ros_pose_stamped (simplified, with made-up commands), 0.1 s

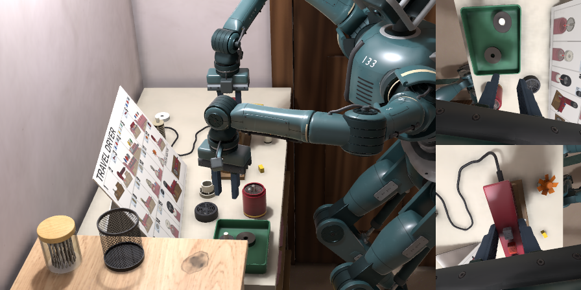R 473 -60 129, 0 -1 -100, -98 20 0, 34. L 515 331 138, 1 -1 -100, 89 -45 1, 31. Base. Camera 562 1622 1077, -2 -85 -53, -100 7 -7
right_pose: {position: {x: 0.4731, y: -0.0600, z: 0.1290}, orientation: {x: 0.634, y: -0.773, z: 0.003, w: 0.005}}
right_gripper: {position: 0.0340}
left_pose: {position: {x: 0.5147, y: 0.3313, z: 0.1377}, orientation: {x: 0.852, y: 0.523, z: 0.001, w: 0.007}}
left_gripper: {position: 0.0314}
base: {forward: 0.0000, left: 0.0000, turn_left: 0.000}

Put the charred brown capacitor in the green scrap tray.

right_pose: {position: {x: 0.4873, y: -0.0898, z: 0.1530}, orientation: {x: 0.634, y: -0.773, z: 0.002, w: 0.005}}
right_gripper: {position: 0.0242}
left_pose: {position: {x: 0.5073, y: 0.2735, z: 0.1407}, orientation: {x: 0.843, y: 0.538, z: 0.002, w: 0.007}}
base: {forward: 0.0000, left: -0.0001, turn_left: 0.000}
